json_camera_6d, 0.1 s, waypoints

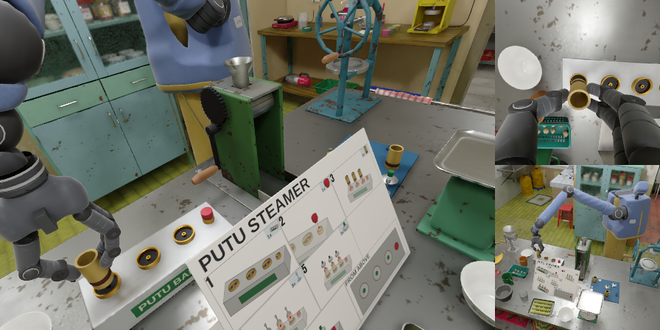R -278 167 444, 10 80 59, 76 -44 48, 27, tips 0 -25 176, 15 25 178, -15 25 178. Base. Camera 529, -11 -80 -59
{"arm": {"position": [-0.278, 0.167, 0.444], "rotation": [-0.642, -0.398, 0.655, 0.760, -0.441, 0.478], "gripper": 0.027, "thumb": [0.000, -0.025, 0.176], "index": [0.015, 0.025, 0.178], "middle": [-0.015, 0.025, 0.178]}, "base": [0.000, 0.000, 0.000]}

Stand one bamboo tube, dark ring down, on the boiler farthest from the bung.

{"arm": {"position": [-0.278, 0.171, 0.448], "rotation": [-0.642, -0.398, 0.655, 0.760, -0.441, 0.477], "gripper": 0.013, "thumb": [0.000, -0.017, 0.174], "index": [0.015, 0.018, 0.176], "middle": [-0.015, 0.018, 0.176]}, "base": [0.000, 0.001, 0.001]}
